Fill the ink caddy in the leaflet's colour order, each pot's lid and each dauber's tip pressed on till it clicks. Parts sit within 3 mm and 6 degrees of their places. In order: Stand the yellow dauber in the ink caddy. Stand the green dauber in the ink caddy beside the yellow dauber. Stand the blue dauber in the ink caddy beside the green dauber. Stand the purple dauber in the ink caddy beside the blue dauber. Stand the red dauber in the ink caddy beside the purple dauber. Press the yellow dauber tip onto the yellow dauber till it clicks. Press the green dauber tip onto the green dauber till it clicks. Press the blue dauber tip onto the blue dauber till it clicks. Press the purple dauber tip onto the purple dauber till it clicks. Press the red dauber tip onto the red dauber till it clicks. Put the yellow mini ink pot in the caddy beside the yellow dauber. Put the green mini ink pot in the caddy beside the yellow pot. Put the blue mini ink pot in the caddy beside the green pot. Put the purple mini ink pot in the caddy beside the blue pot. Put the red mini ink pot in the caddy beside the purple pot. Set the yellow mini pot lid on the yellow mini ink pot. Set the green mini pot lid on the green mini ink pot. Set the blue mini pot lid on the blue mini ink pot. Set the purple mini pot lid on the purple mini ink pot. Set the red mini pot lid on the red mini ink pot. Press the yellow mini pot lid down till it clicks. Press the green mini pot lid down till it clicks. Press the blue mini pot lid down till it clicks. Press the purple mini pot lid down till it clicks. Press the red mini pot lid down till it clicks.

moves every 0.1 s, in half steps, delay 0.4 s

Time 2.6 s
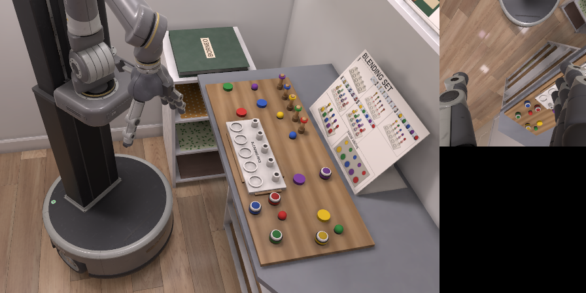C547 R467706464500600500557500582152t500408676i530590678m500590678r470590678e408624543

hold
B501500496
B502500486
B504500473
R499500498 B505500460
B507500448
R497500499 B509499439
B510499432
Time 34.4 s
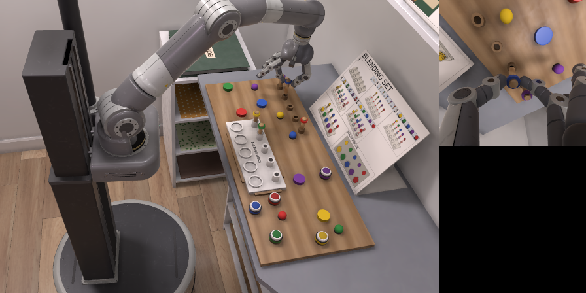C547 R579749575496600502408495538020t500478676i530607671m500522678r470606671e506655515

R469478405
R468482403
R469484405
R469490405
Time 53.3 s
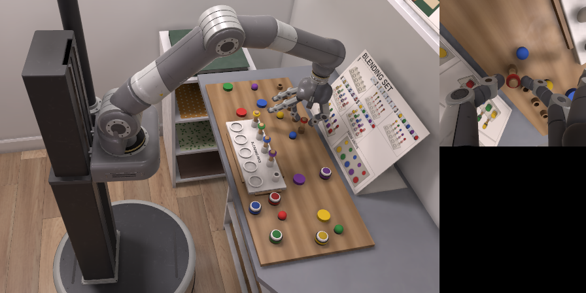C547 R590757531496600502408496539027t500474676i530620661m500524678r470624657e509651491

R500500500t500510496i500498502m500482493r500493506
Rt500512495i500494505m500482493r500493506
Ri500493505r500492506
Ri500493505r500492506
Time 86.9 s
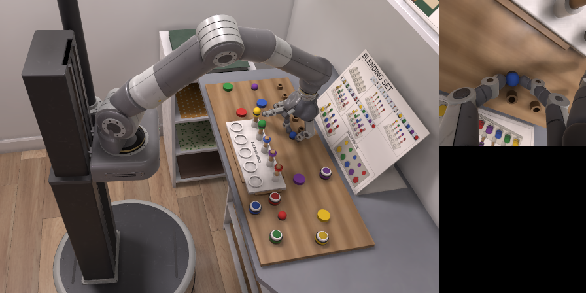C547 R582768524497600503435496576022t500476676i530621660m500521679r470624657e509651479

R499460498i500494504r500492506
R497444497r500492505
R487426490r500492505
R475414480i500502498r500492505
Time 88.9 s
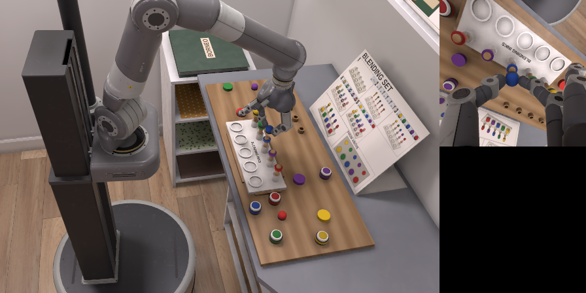C547 R555740502497600503431496573020t500476676i530602674m500520678r470595676e470628477

R500530500
R500524500
R500518500
R500516500
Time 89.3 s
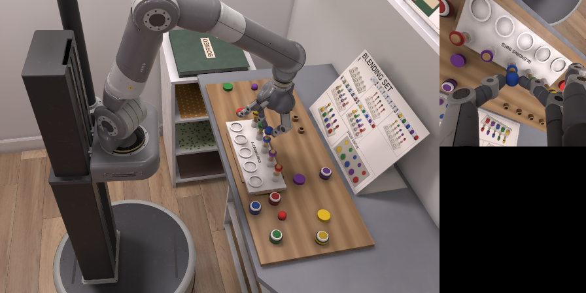C547 R554743502497600503431496573020t500476676i530602674m500520678r470595676e471628477

R500510500
hold
hold
R499508498t500517493i500508495m500476490r500503499
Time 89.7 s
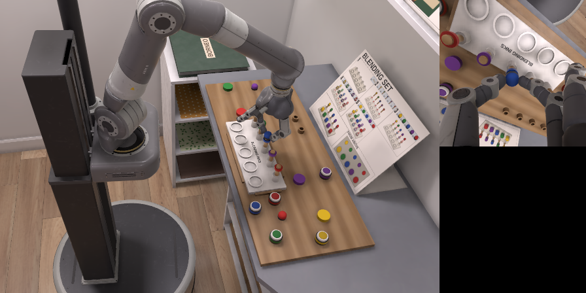C547 R555748502497600503431496573020t500476676i530602674m500520678r470595676e474629476

R499512498t500527488m500463481
R500518500t500529486m500459478r500501499
R500522500t500530486i500503498m500457476r500499501
R497526499t500530485m500455474r500498501
R497528499t500530485m500453472r500498501
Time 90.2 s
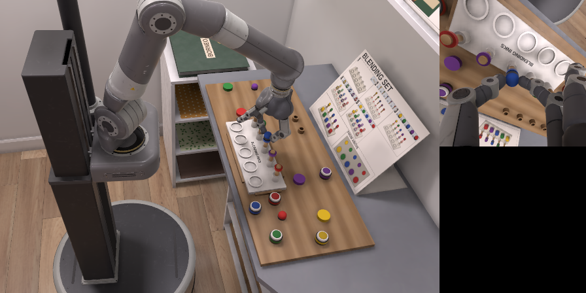C547 R555748502498600503431496573020t500476676i530602674m500519678r470596676e474630475

R500526500
Rt500530486i500501499
hold
hold
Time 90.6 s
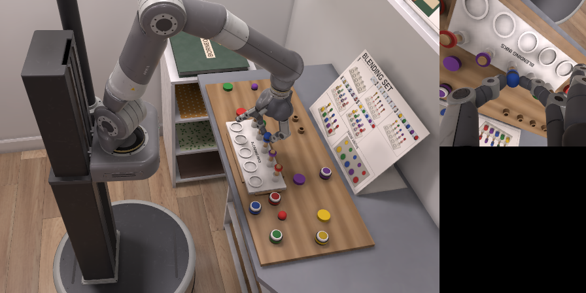C547 R555750502498600503431496573018t500478675i530607671m500520677r470597675e475630475

R497508499t500516494i500502499m500473489
R497496499t500499500m500499500
R498496501t500499500m500501500
R500496500t500498500m500502500
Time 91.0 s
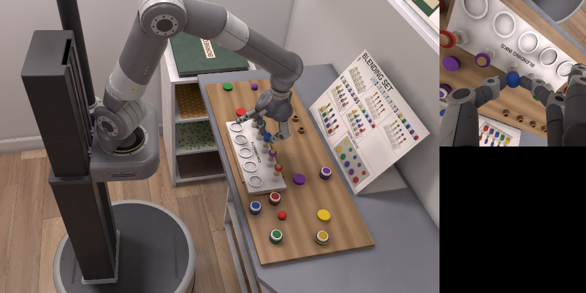C547 R555750502498600503431497573018t500479674i530605672m500520677r470595676e476630475

Rt500497499m500502499
R500496500t500495500i500506496m500505500r500509496
R500486500t500493501i500512491m500506500r500519490
R499470503t500495501i500509493m500504500r500520488
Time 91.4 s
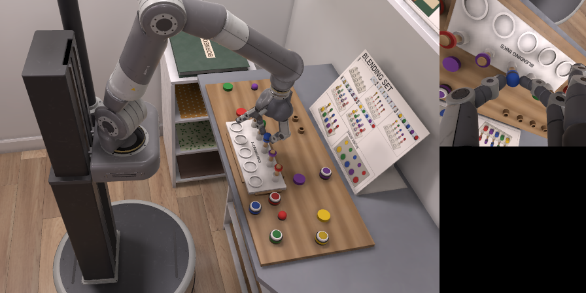C547 R555749502497600503431496573022t500477674i530605672m500522678r470595676e475630475

R498458518t500497501i500513490m500502500r500516490
R498452538t500499501i500511491r500511491
R498460565r500510492
R496476588i500508493
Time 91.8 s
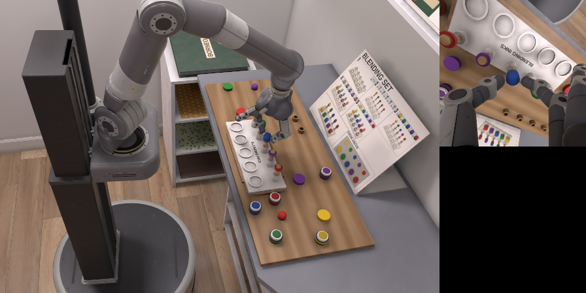C547 R555748502497600503431496573030t500473674i530610669m500526678r470603673e474630476

R497490596i500505496
R496498598i500505496r500501499
R494504599
R494508599
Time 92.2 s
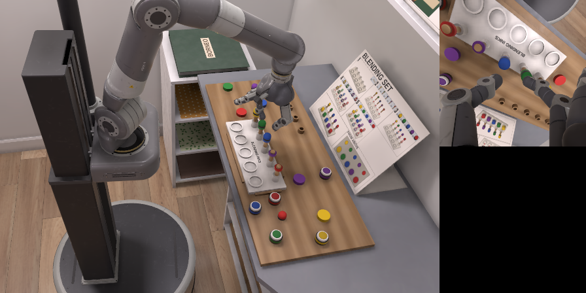C547 R554738510498600503431496573035t500470676i530619662m500528678r470620661e471628479

R496510598
R496512598i500502498
R496516598
R495518597
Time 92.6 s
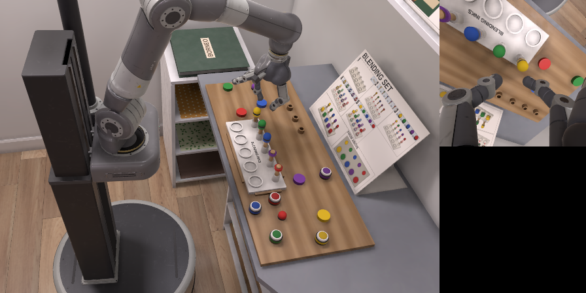C547 R553737532497600503431496573035t500470676i530624658m500528678r470624658e477630483

R496522594
R496526594
R496530594e546538544
R495534590
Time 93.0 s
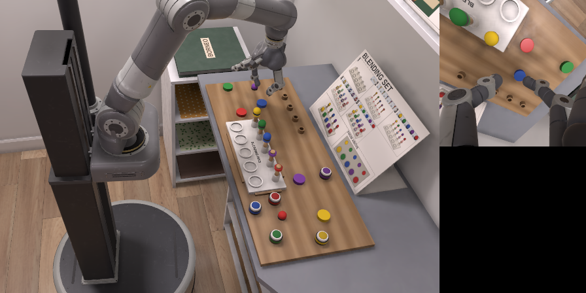C547 R552740553497600502431496573035t500470676i530623659m500528678r470624657e487635489

R496540577
R498544559
R499538535
R501530513
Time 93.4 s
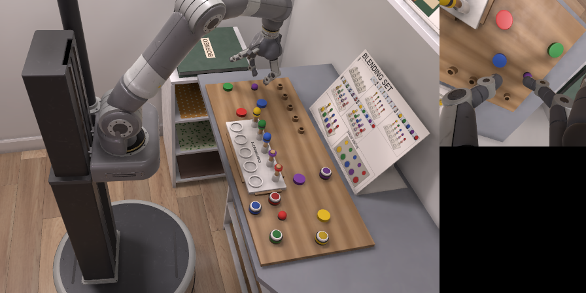C547 R551746575497600502431496573035t500470676i530623659m500528678r470624657e497642499

R501514502
hold
hold
R499500498
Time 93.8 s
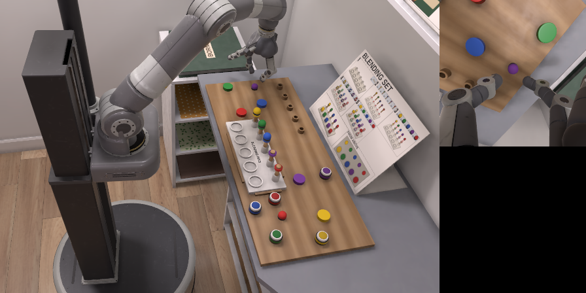C547 R550755588497600502431496573035t500470676i530623659m500528678r470624657e503650508

R499506498
R499530498
R499554498
R498550501
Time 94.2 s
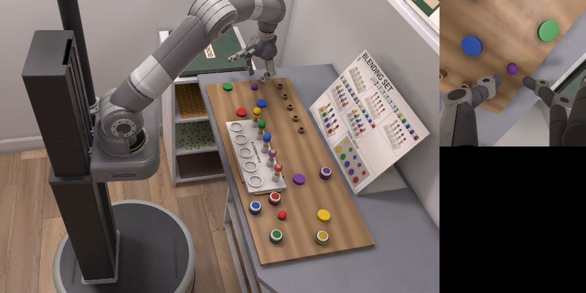C547 R550757588497600503431496573035t500470676i530623659m500528678r470624657e504650509

R498530501
R500512500
R499504498
hold
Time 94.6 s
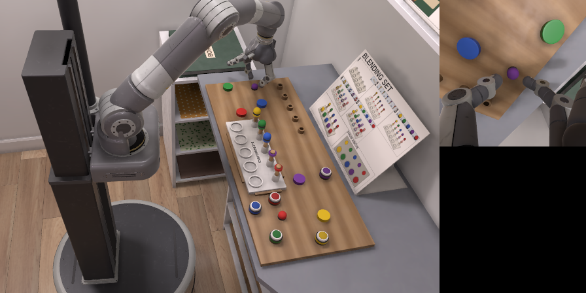C547 R550763588497600503431496573035t500470676i530623659m500528678r470624657e506652509

hold
R501502502t500504500i500502498m500497500
R501506502t500505500m500496500
hold
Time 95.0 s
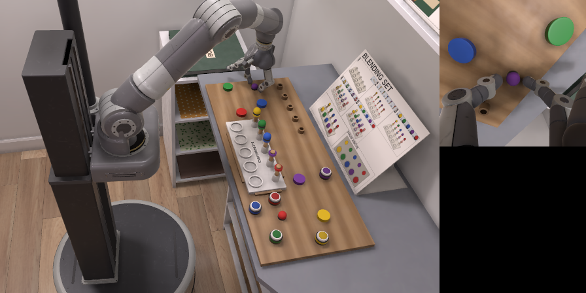C547 R550767588497600503431496573035t500470676i530623659m500528678r470624657e507654510

Rt500505500m500496500
Rt500505500m500496500
hold
Rt500501500m500496500
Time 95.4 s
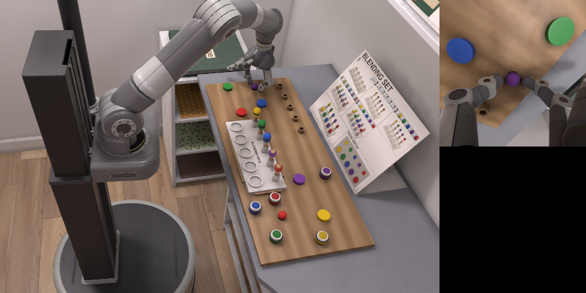C547 R550768588497600503431496573031t500472676i530622659m500526678r470624657e507654510

Rt500502499i500502498m500496499r500499501
Rt500506498i500499501m500491497r500495505
R500498500t500510497i500495504m500487495r500493506
R500490500t500509497i500492506r500493506
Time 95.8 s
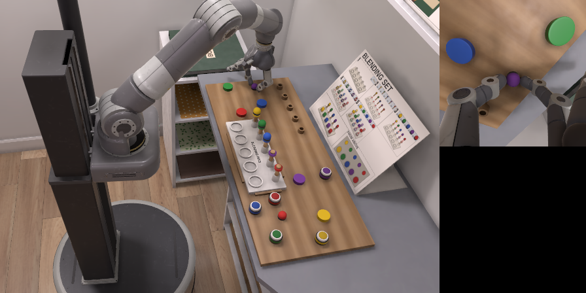C547 R550768588497600503431496573023t500477676i530622660m500523678r470624657e507654510

R501476497t500510497i500491507m500486496r500490507
R500460489i500492506m500486495r500493505
R502448478i500492505r500494504
R503442454t500509497i500495503
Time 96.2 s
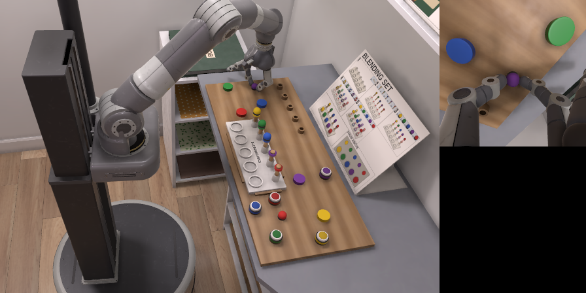C547 R550768588497600503431496573020t500478676i530619662m500521677r470618663e507654510

R506442429i500497502
R507448415i500494503r500503498
R507458409
R506466407i500496502
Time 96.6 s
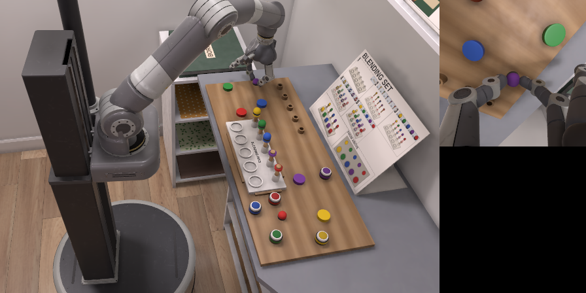C547 R551758585498600503431496572020t500478676i530608670m500521678r470606672e504650507

R507470403i500496502
R508472402i500495502
R508476402
R508480402
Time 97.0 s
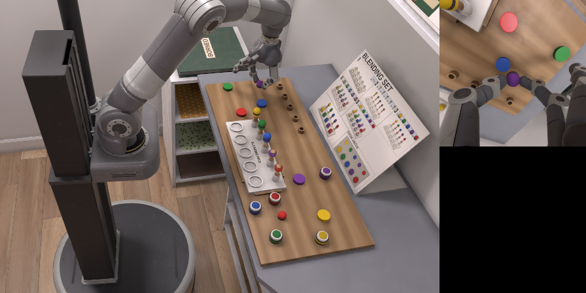C547 R552748566498600503431496572020t500478676i530602673m500521678r470604673e496641496

R508482400i500497501
R508484400
R508486400
R508488400
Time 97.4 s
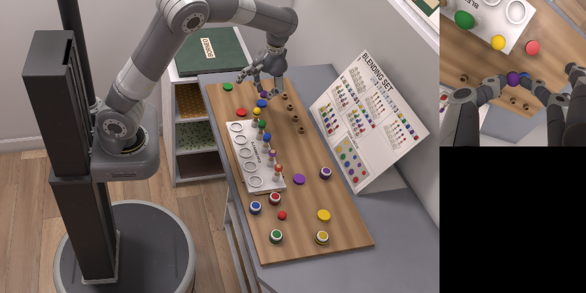C547 R554742544498600504431496572020t500478676i530597675m500521678r470605672e486634486

R508490400
R508492400
R508496400
R507500405
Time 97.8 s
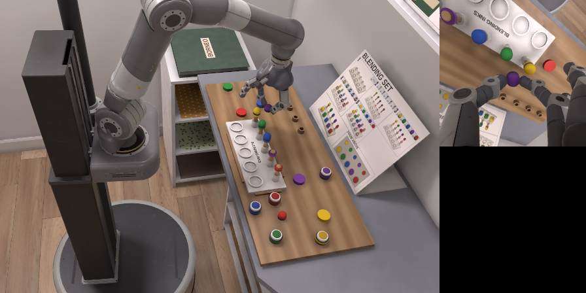C547 R555738522498600504431496572020t500478676i530595676m500521678r470605672e477630480

R508504411
R507510431e502502478
R505514453
R501514476
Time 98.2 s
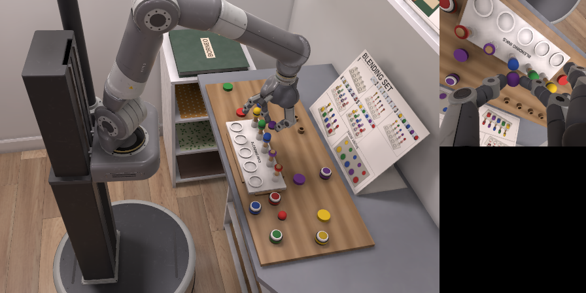C547 R557737500497600503431496572020t500478676i530595676m500521678r470605672e471629477

R500510494
R500506500
hold
R500500500
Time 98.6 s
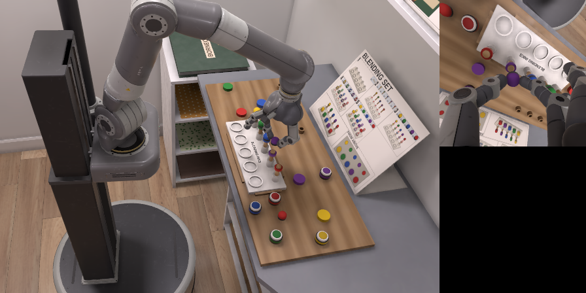C547 R558739487497600504431496573020t500478676i530595676m500521678r470605672e471629472

hold
R500502500
R500514500
R499528498
R499530498
R500524500
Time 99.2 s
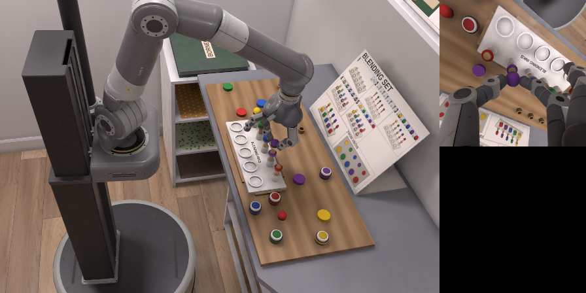C547 R558741486497600503431496573020t500478676i530595676m500521678r470605672e472629472

R500518500
R500514500
R500510500
hold
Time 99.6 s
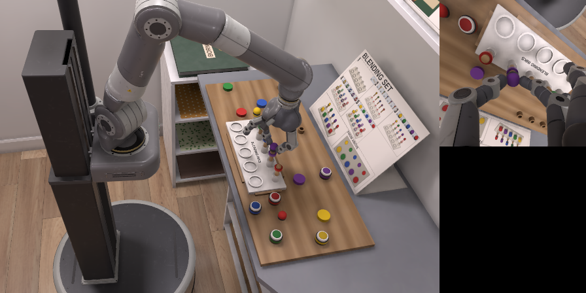C547 R558745486497600503431496573020t500478676i530595676m500521678r470605672e474630471

hold
R500508500t500512496i500502499m500481493r500504497
R500512500t500522491i500505498m500467485r500506496
R500518500t500531484i500504498m500454473r500505497
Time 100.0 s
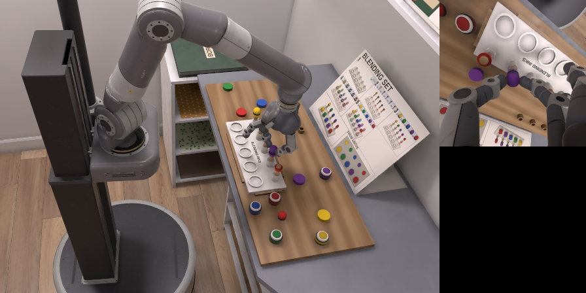C547 R558748486498600503431496573020t500478676i530595676m500521677r470605672e475631470

R498524501i500501500r500504497
R498526501t500531484i500498501r500501499
R498528501i500497501
R497528499i500497501m500454475r500496502
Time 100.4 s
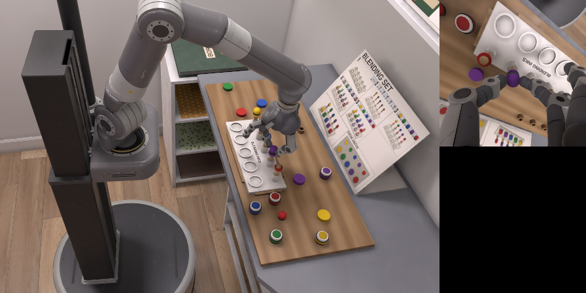C547 R558748486498600503431496573019t500478675i530596675m500521677r470605672e475631470

R498524501
R498524501r500495503
Rr500495503
hold
